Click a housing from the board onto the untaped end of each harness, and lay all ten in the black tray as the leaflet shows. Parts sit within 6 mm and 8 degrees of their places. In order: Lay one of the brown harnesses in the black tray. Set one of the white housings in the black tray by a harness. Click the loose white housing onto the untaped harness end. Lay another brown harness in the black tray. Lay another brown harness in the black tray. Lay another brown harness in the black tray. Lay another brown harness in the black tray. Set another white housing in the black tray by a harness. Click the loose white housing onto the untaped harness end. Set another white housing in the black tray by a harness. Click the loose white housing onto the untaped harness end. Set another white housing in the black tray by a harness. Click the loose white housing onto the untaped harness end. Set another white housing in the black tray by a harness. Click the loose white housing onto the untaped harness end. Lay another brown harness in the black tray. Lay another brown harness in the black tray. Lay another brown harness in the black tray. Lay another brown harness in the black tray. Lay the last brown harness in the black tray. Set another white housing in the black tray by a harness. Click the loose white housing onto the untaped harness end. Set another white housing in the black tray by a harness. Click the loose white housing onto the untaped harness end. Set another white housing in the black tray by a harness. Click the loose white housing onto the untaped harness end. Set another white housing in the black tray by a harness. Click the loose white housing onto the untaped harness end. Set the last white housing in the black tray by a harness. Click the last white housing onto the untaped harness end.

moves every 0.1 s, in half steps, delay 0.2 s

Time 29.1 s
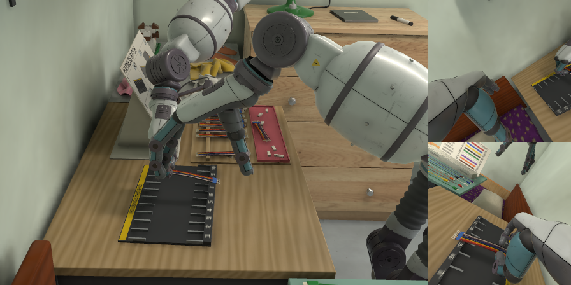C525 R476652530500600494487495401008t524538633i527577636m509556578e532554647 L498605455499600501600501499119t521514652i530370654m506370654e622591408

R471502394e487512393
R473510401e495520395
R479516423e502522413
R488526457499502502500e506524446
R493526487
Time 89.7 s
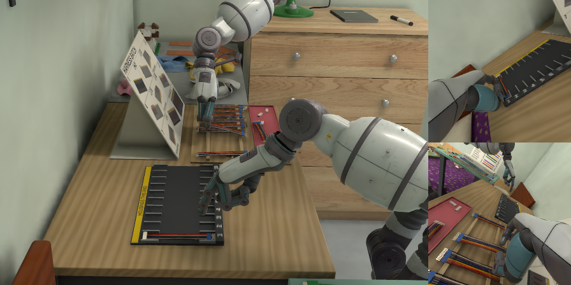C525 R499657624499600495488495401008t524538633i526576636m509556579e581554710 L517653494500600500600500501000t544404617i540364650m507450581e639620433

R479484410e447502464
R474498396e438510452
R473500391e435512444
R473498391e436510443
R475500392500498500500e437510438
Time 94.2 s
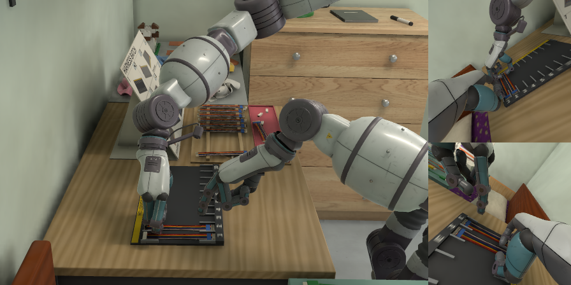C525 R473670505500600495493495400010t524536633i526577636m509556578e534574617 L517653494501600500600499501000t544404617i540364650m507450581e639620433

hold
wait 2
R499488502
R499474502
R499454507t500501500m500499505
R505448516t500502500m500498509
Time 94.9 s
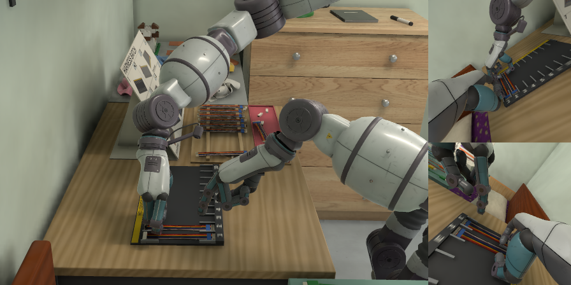C525 R473670505500600495493495400013t524534633i526580636m509556578e534574617 L517653494501600500600499501000t544404617i540364650m507450581e639620433

R510462553m500499510e494466566
R518484588m500500508e504478592
R521498610m500500505e515488608
R521498613m500500503e523492607
R521500613m500500502e529490603
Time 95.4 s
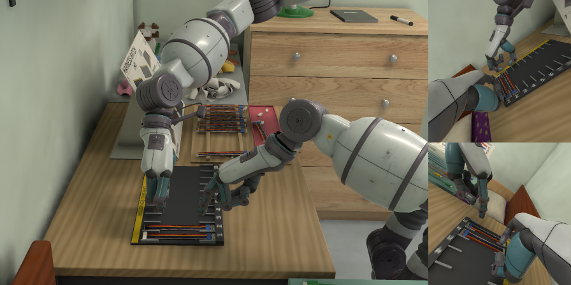C525 R475660515499600495492495400011t524536633i526580636m509554589e532566631 L517653494501600500600499501000t544404617i540364650m507450581e639620433

R523500611501502498500e532492599
R524502612e536494597
R523502614e540494592
R521502613e543492589
R521502613e546492584
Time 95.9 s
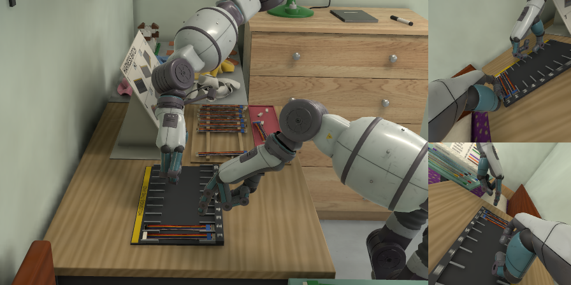C525 R480660544499600495491495401011t524536633i526580636m509554593e539564658 L517653494501600500600499501000t544404617i540364650m507450581e639620433

R523502611500502497500e550494582
R521498610e553492579
R521500610e554492575
R520500612e556492571
R521502613e558492568
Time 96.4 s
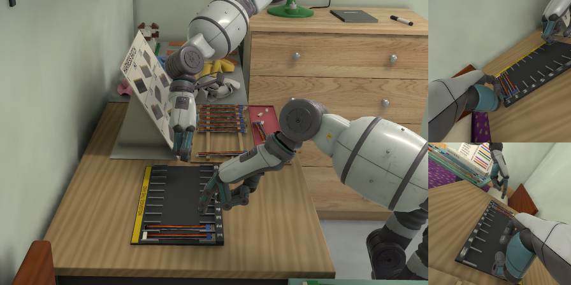C525 R486660573500600495490495401011t524536633i526580636m509554593e552562681 L517653494500600500600500501000t544404617i540364650m507450581e639620433

R523502611501502498500e559490564
R521500610e559490558
R521498610e560488554
R523502611e559488551
R521502610e557488547
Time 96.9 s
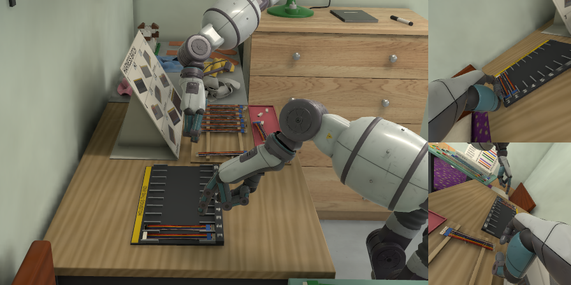C525 R492660602499600495489495401011t524536633i526580636m509554593e567559698 L517653494500600500600500501000t544404617i540364650m507450581e639620433

R521502607500502500500e555488543
R518500598e549488535
R513508568
R507518536
R503520515
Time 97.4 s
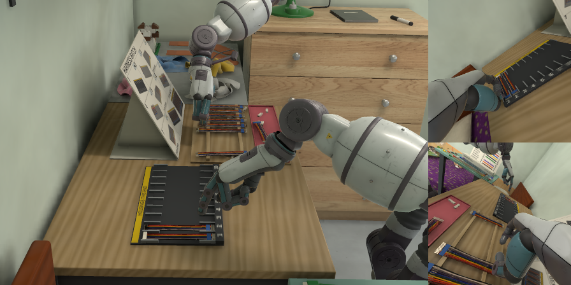C525 R497660630499600494489494401011t524536633i526580636m509554593e582556710 L517653494500600500600500501000t544404617i540364650m507450581e639620433

R498510509
R499504504
hold
hold
R500500500
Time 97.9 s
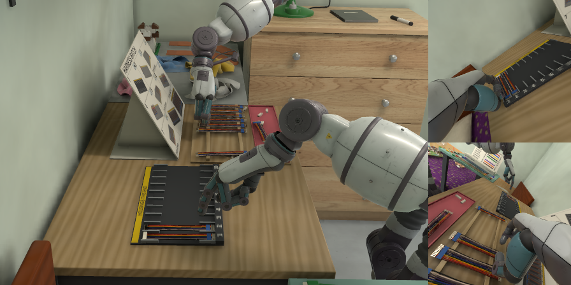C525 R498663635500600495489495401011t524536633i526580636m509554593e584557711 L517653494501600500600499501000t544404617i540364650m507450581e639620433

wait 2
R503514500
R508528499
R508534499
R503528500
R498518499
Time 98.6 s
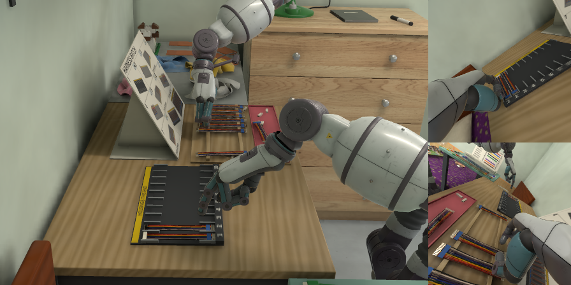C525 R499666635500600495489495401011t524536633i526580636m509554593e584559711 L517653494501600500600499501000t544404617i540364650m507450581e639620433

R501512498
R502508501
hold
Rt500500501i500498500
Rt500503501i500495500
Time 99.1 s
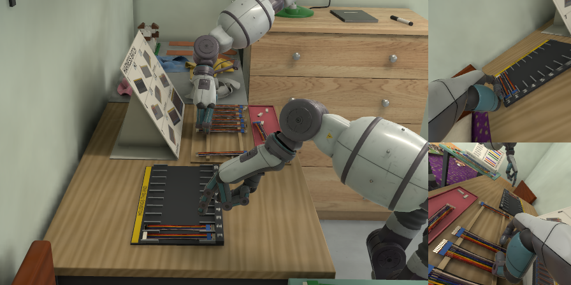C525 R499670635499600495489495401010t524537632i526580635m509554593e584561710 L517653494501600500600499501000t544404617i540364650m507450581e639620433

hold
Rt500500501i501495500
Rt501502499i501496498m500500499
Rt501507497i502492496m500500496
Rt501512495i502489494
Rm500500496
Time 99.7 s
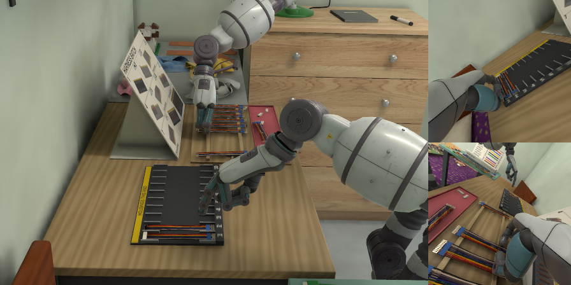C525 R499670635499600495489495401007t524538633i527577636m509554592e584561709 L517653494501600500600499501000t544404617i540364650m507450581e639620433

Rt501513495i502487494m500500496
Rm500500496
Rm500500496
R502504501
R502486501m500500496
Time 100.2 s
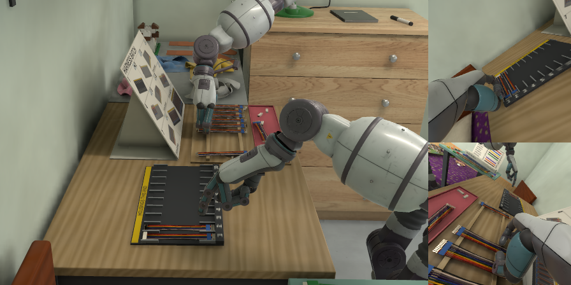C525 R499670635499600495489495401007t524538633i527577636m509554585e584561709 L517653494501600500600499501000t544404617i540364650m507450581e639620433

R502462501e504476511
R500436500m500500497e508462516
R499426494m500501498e508462516
R496436476e498472506
R489452449e481484492
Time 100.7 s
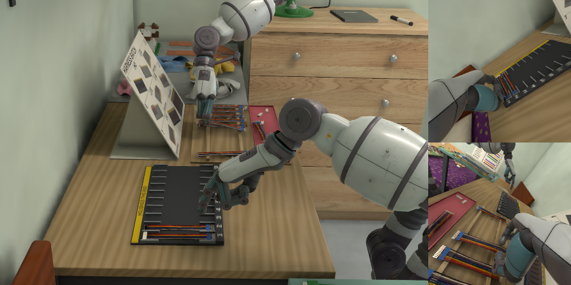C525 R499661635499600495489495401007t525538633i527577636m509555580e585557712 L517653494500600500600500501000t544404617i540364650m507450581e639620433

R480472418e460498477
R477492399500498497500e444510464
R476500390e438514457
R475498389e437512451
R476498390e438510447
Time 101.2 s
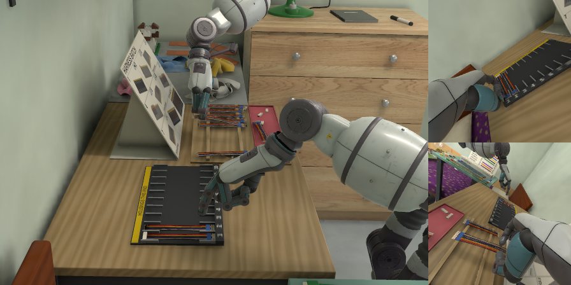C525 R495652617500600495489495401008t524538633i527577636m509555579e578554708 L517653494501600500600499501000t544404617i540364650m507450581e639620433

R478502392e439510442
R476502390499498502500e438512439
R475500389e439510435
R477502389e442510432
R476498390e442508427
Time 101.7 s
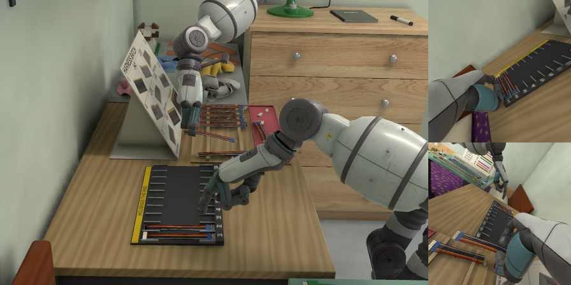C525 R489652588500600495490495401008t524538634i527577636m509555579e561556694 L517653494501600500600499501000t544404617i540364650m507450581e639620433

R476500390e445510424
R477500389500498500500e446510420
R476500390e448508417
R476500390e452508415
R476500390e457508411
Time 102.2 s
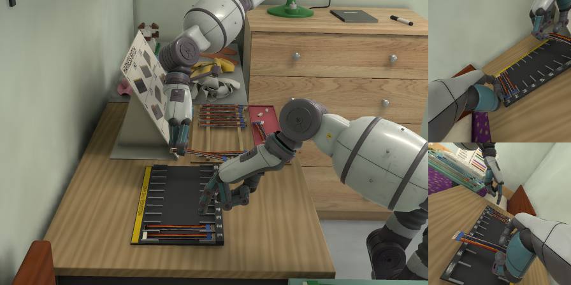C525 R483652559501600495491495401008t524538634i527577636m509555579e546559674 L517653494501600500600499501000t544404617i540364650m507450581e639620433

R477500389e460508408
R476500390500498503500e464508406
R478504392e469510403
R475506395e475512402
R478510404499500502500e483514408
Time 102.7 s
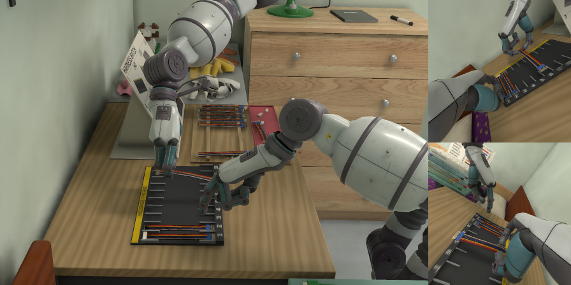C525 R477653531501600495492495400008t524538634i527577636m509555579e535561650 L517653494501600500600499501000t544404617i540364650m507450581e639620433

R488522437
R495526471
R496522495
R500516500
R500508500
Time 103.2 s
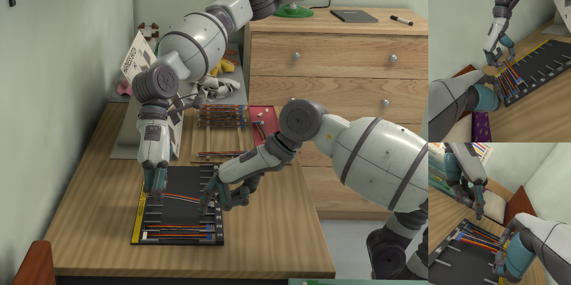C525 R473657514501600495493495400008t524538634i527577636m509555579e531565630 L517653494501600500600499501000t544404617i540364650m507450581e639620433

hold
R500502497
hold
hold
hold
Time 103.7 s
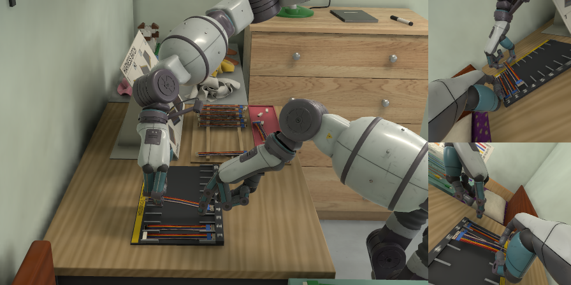C525 R473658513500600495492495400008t524538634i527577636m509555579e532567629 L517653494501600500600499501000t544404617i540364650m507450581e639620433

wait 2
R500514500
R500530500
R502542501
R499540502
R499536502e506516489
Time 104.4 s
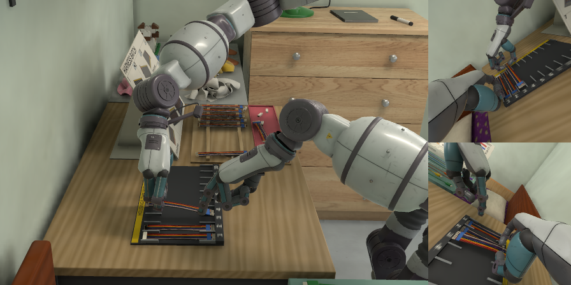C525 R473662513501600495493495400008t524538634i527577636m509555579e533569628 L517653494501600500600499501000t544404617i540364650m507450581e639620433

R499530502e503512490
R500518500e503508492
R500512500500502500500t501510495i501491496
Rt500504499i500497499
Rt500499500i500501500
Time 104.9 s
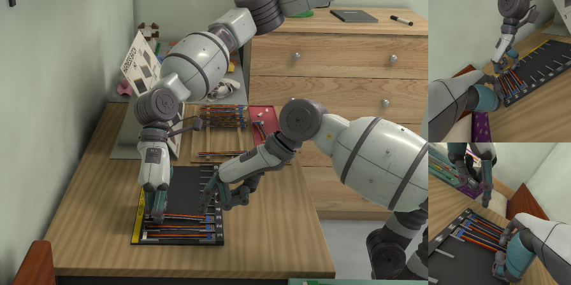C525 R473670514500600495492495400008t524538634i527577636m509555579e534574626 L517653494501600500600499501000t544404617i540364650m507450581e639620433

hold
Rt500498500i500501500
Rt500497500i500503500m500499503
Rt500499500i499503500m500499507
Rm500498509
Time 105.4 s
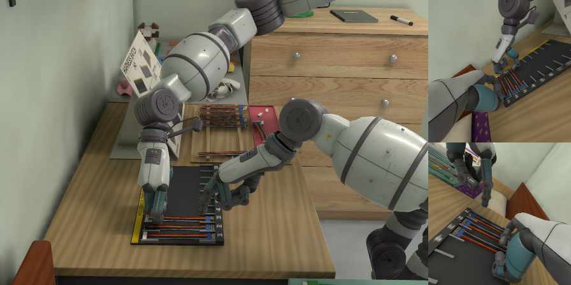C525 R473670514500600495492495400009t524537633i527578636m509555579e534574625 L517653494501600500600499501000t544404617i540364650m507450581e639620433

Rm500500508
Rm500500506
Rm500501504
hold
hold
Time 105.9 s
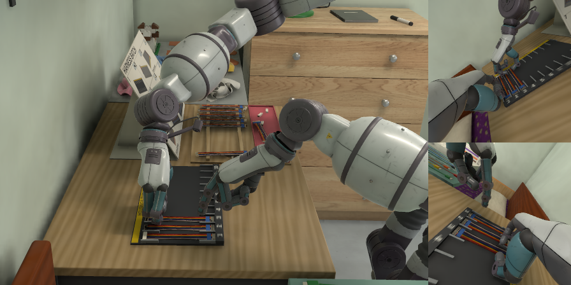C525 R473670514500600495492495400011t524536633i526580636m509554591e534574625 L517653494501600500600499501000t544404617i540364650m507450581e639620433

R500488500
R500474500
R501454506
R505448519
R510462556e498466567
R517484592e513478591
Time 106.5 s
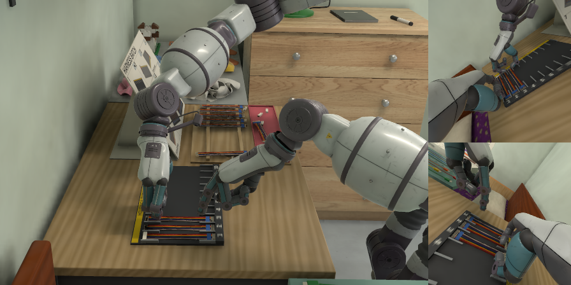C525 R473665514500600495492495400011t524536633i526580636m509554592e533571628 L517653494501600500600499501000t544404617i540364650m507450581e639620433

R521500613e523488604
R523500614e530492605
R524502615e536494601
R524500612e541494597
R521500613e543492592
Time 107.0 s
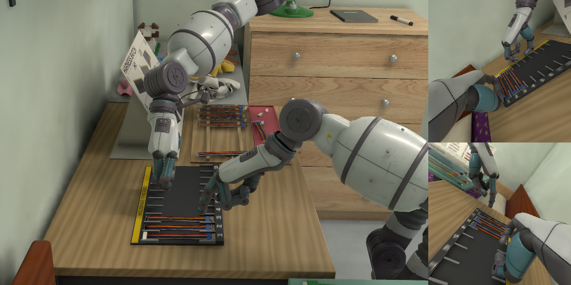C525 R477660536500600495491495401011t524536633i526580636m509555592e537565650 L517653494501600500600499501000t544404617i540364650m507450581e639620433

R524504612501502498500e547494587
R523502614e551494585
R521498613e551492580
R524500612e554492577
R524502612e555492573
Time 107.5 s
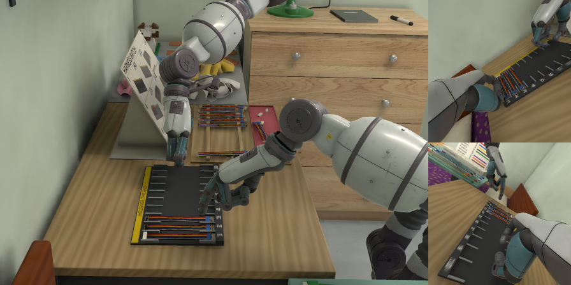C525 R483660565499600495490495401011t524536633i526580636m509554592e548563674 L517653494500600500600500501000t544404617i540364650m507450581e639620433

R521500613e557490570
R521502613e558490563
R523500611e559490561
R523498611500502500500e560488557
R524504612e558490553
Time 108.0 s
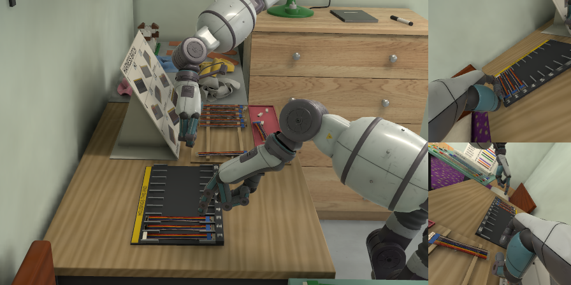C525 R489660595500600495491495401011t524536633i526580636m509554592e563561693 L517653494501600500600499501000t544404617i540364650m507450581e639620433

R520498612e556486549
R523502611e555488543
R523502611e553488539
R519498609e550486536
R521506600e544490529
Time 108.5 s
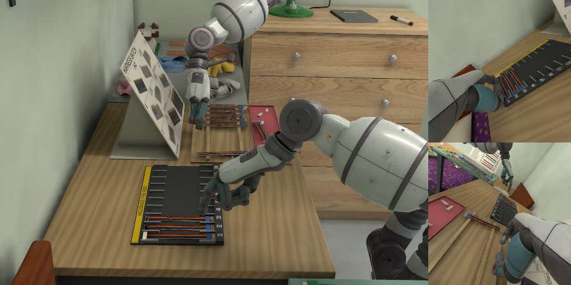C525 R495660624499600495490495401011t524536633i526580636m509554592e578558707 L517653494501600500600499501000t544404617i540364650m507450581e639620433

R516512568
R505516536501502498500
R503524512
R501514506
R499504504
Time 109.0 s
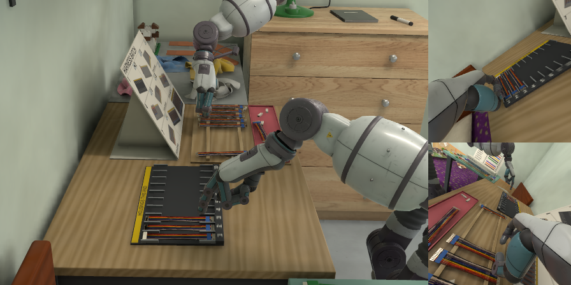C525 R499662645500600494489494401011t524536633i526580636m509554592e588556713 L517653494500600500600500501000t544404617i540364650m507450581e639620433

hold
hold
R500502500
hold
hold
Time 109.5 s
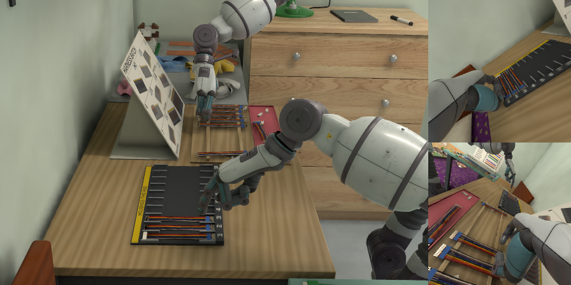C525 R499664646500600495489495401011t524536633i526580636m509554592e588557713 L517653494501600500600499501000t544404617i540364650m507450581e639620433

R504512498
R507526498
R508532499
R503526500
R500518500
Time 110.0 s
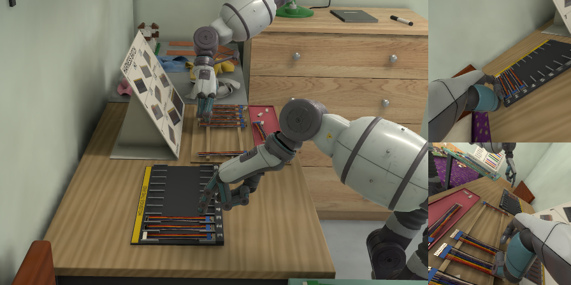C525 R500667645500600495489495401011t524536633i526580636m509554592e588559713 L517653494501600500600499501000t544404617i540364650m507450581e639620433

R500512500
hold
hold
Rt500502501i501496500
Rt500503501i501495500
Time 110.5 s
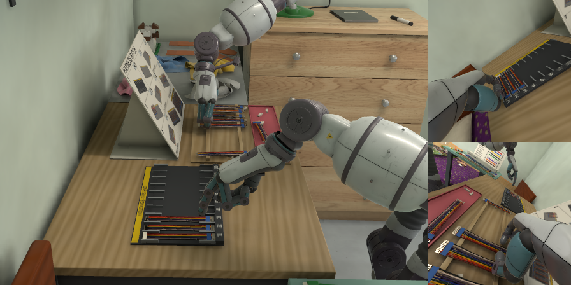C525 R500670645500600495489495401010t524537633i526580636m509554592e587561712 L517653494501600500600499501000t544404617i540364650m507450581e639620433

Ri501495500
Rt500499500i500498499
Rt501504498i501494497m500500498
Rt501509496i502490495m500499496
Rt501511496i502488495
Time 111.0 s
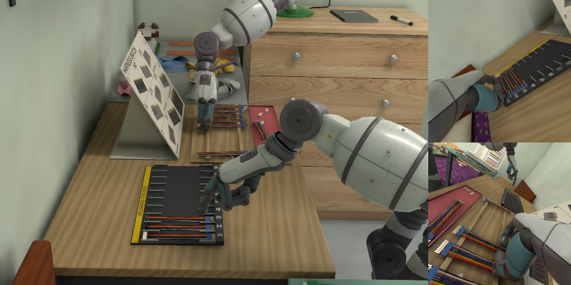C525 R500670645500600495489496401007t524538633i527577636m509554592e587561712 L517653494501600500600499501000t544404617i540364650m507450581e639620433

Rt501512495i502487494m500500496
Rm500500496
Rm500500496
Rm500500496
R502496501
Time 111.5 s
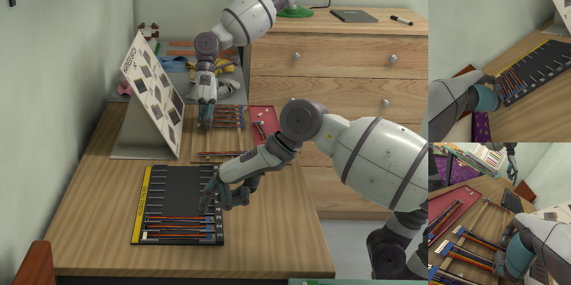C525 R500670645500600495489495401007t524538632i527577635m509554587e587561712 L517653494501600500600499501000t544404617i540364650m507450581e639620433

R502474501m500500496e505482509
R499448502e508468516
R497426500e511462519
R498428486m500501498e507468513
R491438460e493478502
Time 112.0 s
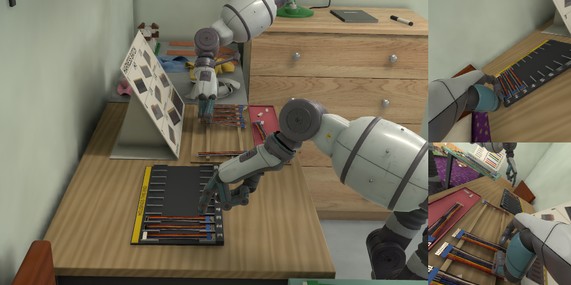C525 R500663646500600495489495401007t524538633i527577635m509554580e589555715 L517653494501600500600499501000t544404617i540364650m507450581e639620433

R484462432e474492488
R478486407e457506474
R473496391e444512464
R476502388498498499500e439516458
R475500389e439514455
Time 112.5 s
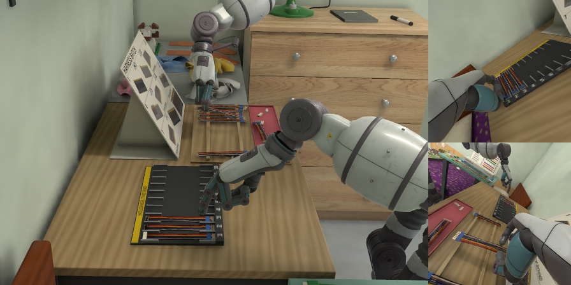C525 R497652633500600495489495401008t524538633i527577635m509555579e585553713 L517653494500600500600500501000t544404617i540364650m507450581e639620433

R475498389e440512451
R477502389e439514448
R476500388e440512443
R476500388499498502500e438512439
R475498389e439510435
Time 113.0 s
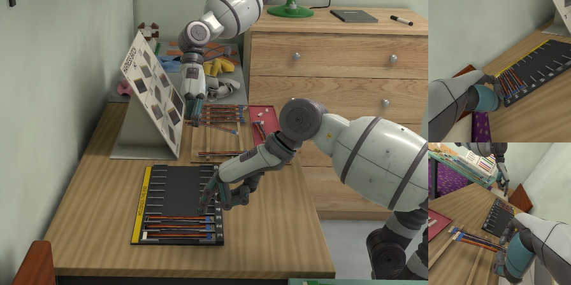C525 R491652604501600495490495401008t524538633i527577635m509555579e568556700 L517653494500600500600500501000t544404617i540364650m507450581e639620433

R476504390e442512432
R475500389e442510427
R475498389e445508424
R477500389e447508421
R477500389502498501500e448508417
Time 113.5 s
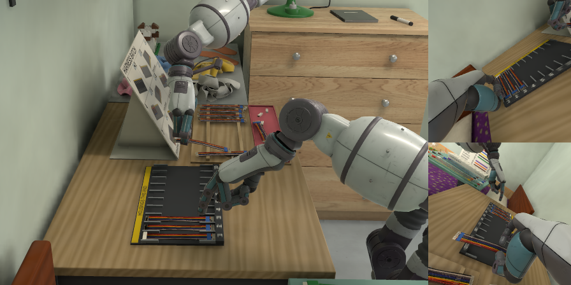C525 R484652575501600495491495401008t524538633i527577635m509555579e552559682 L517653494501600500600499501000t544404617i540364650m507450581e639620433

R476502390e452510412
R475500389499498502500e456508410
R473498388e460506408
R476502390e465510405
R479510397e472514405
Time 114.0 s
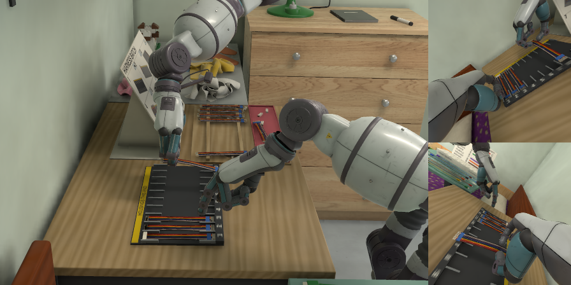C525 R478652546501600495492495400008t524538633i527577635m509555579e539562660 L517653494501600500600499501000t544404617i540364650m507450581e639620433

R481514420e482516422
R490524454e492518451
R497528485
R498520499
R500512500
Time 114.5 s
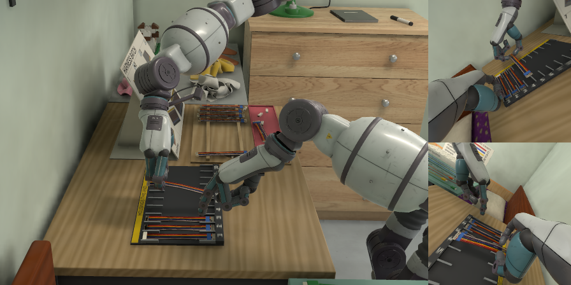C525 R473655523501600495492495400008t524538633i527577635m509555579e533565638 L517653494501600500600499501000t544404617i540364650m507450581e639620433

hold
R500502497
hold
hold
hold
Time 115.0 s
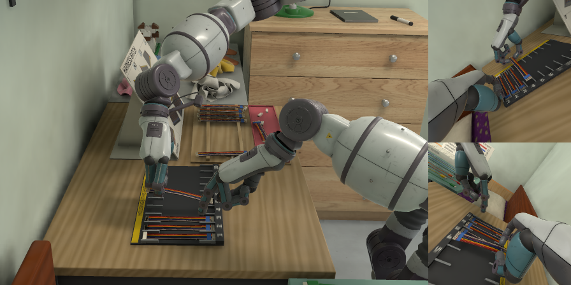C525 R473658522500600495492495400008t524538633i527577635m509555579e534567637 L517653494501600500600499501000t544404617i540364650m507450581e639620433

hold
hold
R500516500
R500530500
R502542501500498500500
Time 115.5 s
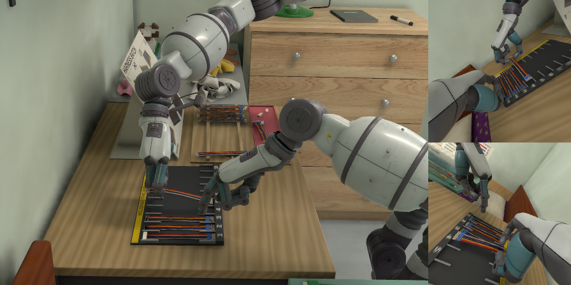C525 R473658522500600495492495400008t524538633i527577635m509555579e534567637 L517653494501600500600499501000t544404617i540364650m507450581e639620433

R500540500
R499538502
R500530500e503512490
R500520500
R498508499t501510496i501491496m500501500
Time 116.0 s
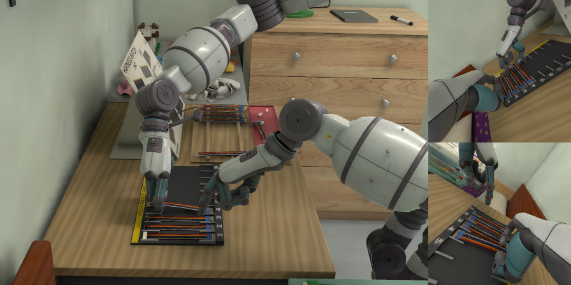C525 R473668522500600495493495400008t524538633i527577635m509555579e536574634 L517653494501600500600499501000t544404617i540364650m507450581e639620433

R500504500t500503499i500497499m500501500
Rt500499500i500501500m500499500
Rm500499500
Rt500498500
Rt500498500i500503500m500500503
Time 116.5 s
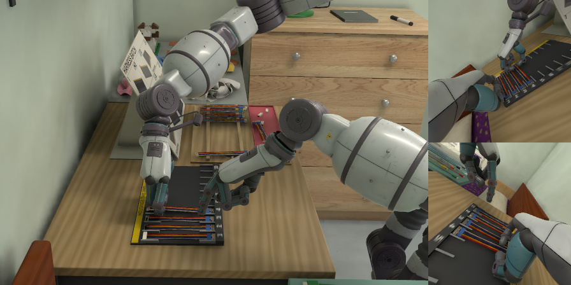C525 R473670522500600495493495400008t524538633i526577636m509555579e536575633 L517653494501600500600499501000t544404617i540364650m507450581e639620433

Rt500499500m500500507
Rm500500507
Rm500500508
Rm500500507
Rm500500506
